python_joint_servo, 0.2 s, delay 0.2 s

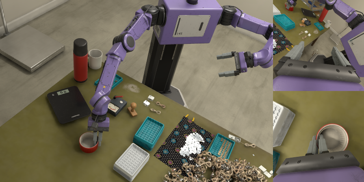R joints 92 43 38 28 132 53 -33, 670 -602 32, 44 -8 -90, -18 -98 0, 10. L joints 96 48 91 97 129 81 -77, 459 39 281, -32 -82 -47, -94 21 28, 94. Torso joints 648. Camera 1382 -736 1168, -65 25 -72, 22 97 14
right.servo_j([1.612, 0.753, 0.664, 0.483, 2.311, 0.920, -0.583])
right.gripper.move(0.010)
left.servo_j([1.678, 0.837, 1.587, 1.686, 2.252, 1.416, -1.339])
left.gripper.move(0.094)
torso.move(0.648)

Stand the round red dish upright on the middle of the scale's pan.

right.servo_j([1.741, 0.788, 0.619, 0.575, 2.246, 0.957, -0.546])
right.gripper.move(0.000)
